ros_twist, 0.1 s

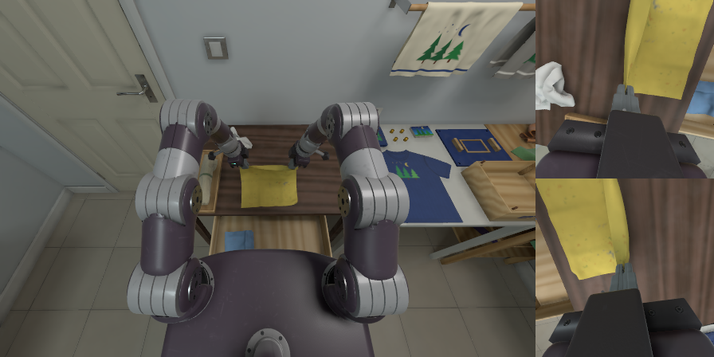R 548 -104 897, 13 26 -96, 99 0 13, 2. L 550 99 894, 13 -26 -96, -99 0 -13, 2. Base. Head 0 57. Camera 14 0 1631, 54 0 -84, 0 -100 0

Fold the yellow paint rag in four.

right_twist: {linear: {x: -0.087, y: 0.000, z: -0.024}, angular: {x: 0.00, y: 0.31, z: -0.01}}
right_gripper: {position: 0.000}
left_twist: {linear: {x: -0.094, y: 0.000, z: -0.014}, angular: {x: 0.00, y: 0.22, z: 0.00}}
left_gripper: {position: 0.003}
cmd_vel: {linear: {x: 0.000, y: 0.000}, angular: {z: 0.00}}
head: {pan: 0.00, tilt: 0.00}
